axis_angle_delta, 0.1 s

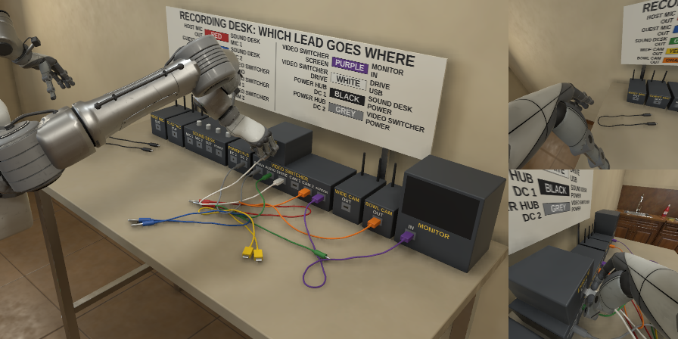R 771 -198 977, 46 2 -89, 6 -100 1, 2, tips 17 37 123, 18 64 124, 7 48 69, -11 46 61. L 500 438 1093, 27 -32 -91, -77 -64 0, 104, tips 9 10 133, 25 -112 135, 6 -113 135, -11 -113 131. Base. Camera -236 -1087 1609, 65 61 -45, 68 -73 0

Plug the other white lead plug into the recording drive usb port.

right position: 0.2 0.0 -0.1; rotation: 0.22 -0.84 0.50 0.2; gripper: 0.0; thumb: 0.2 2.0 -0.8; index: 0.3 -1.8 -1.0; middle: 0.0 0.0 0.0; ring: 0.0 0.1 0.0
left position: 0.1 0.0 0.0
base: 0.0 0.0 0.0
